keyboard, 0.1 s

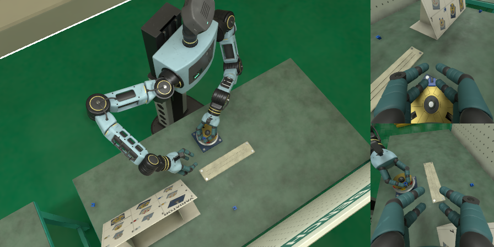R 1 1255 357, 73 64 24, 31 0 -95, 26, tips 19 -21 131, 19 21 131, -19 21 131, -19 -21 131. L 68 1361 504, -33 64 -69, -90 1 44, 12, tips 18 14 131, 19 -14 131, -19 -15 131, -19 14 131. Base. Camera 1463, -2 92 39, 100 2 0

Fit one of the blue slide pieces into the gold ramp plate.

R> x1 L> f1
